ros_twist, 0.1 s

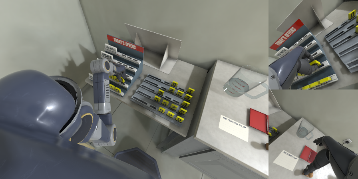R 516 -338 1119, 0 0 -100, 100 0 0, 96, tips 15 -12 123, 21 106 124, 4 106 125, -13 107 122, -28 104 102. L 447 354 909, 4 0 -100, -100 -9 -4, 0, tips 15 -36 124, 17 -56 126, 7 -45 63, -10 -43 56, -22 -41 51. Base. Head 32 56. Camera 94 37 1470, 48 30 -83, 53 -85 0

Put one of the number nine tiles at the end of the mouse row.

right_twist: {linear: {x: 0.000, y: 0.000, z: 0.000}, angular: {x: 0.00, y: 0.00, z: 0.00}}
right_gripper: {position: 0.096}
right_thumb: {thumb_x: 0.000, thumb_y: 0.000, thumb_z: 0.000}
right_index: {index_x: 0.000, index_y: 0.000, index_z: 0.000}
right_middle: {middle_x: 0.000, middle_y: 0.000, middle_z: 0.000}
right_ring: {ring_x: 0.000, ring_y: 0.000, ring_z: 0.000}
right_little: {little_x: 0.000, little_y: 0.000, little_z: 0.000}
left_twist: {linear: {x: 0.003, y: -0.007, z: -0.045}, angular: {x: -0.03, y: -0.11, z: 0.09}}
left_gripper: {position: 0.000}
left_thumb: {thumb_x: 0.009, thumb_y: 0.006, thumb_z: 0.001}
left_index: {index_x: 0.000, index_y: 0.000, index_z: 0.000}
left_middle: {middle_x: 0.000, middle_y: 0.000, middle_z: 0.000}
left_ring: {ring_x: 0.000, ring_y: 0.000, ring_z: 0.000}
left_little: {little_x: 0.000, little_y: 0.000, little_z: 0.000}
cmd_vel: {linear: {x: 0.000, y: 0.000}, angular: {z: 0.00}}
head: {pan: 0.00, tilt: 0.00}
